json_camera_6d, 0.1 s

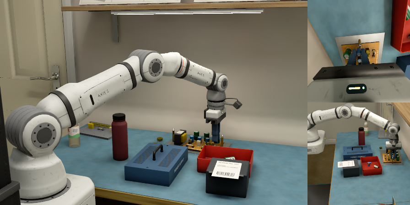R 246 139 1496, 3 97 24, -46 23 -86, 15. Base. Camera 546, -2 -97 -24
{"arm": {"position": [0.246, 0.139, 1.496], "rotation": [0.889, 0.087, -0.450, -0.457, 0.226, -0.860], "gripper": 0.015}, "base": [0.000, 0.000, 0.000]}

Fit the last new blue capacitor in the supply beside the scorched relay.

{"arm": {"position": [0.245, 0.140, 1.496], "rotation": [0.889, 0.087, -0.450, -0.457, 0.226, -0.860], "gripper": 0.001}, "base": [0.000, 0.000, 0.000]}
